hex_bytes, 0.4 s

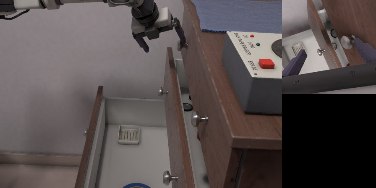R 91 406 1018, 44 79 42, 90 -38 -23, 110. Camera 1125, 3 50 87, 100 -5 0

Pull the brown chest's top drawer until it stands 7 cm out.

8047D4844800800800000
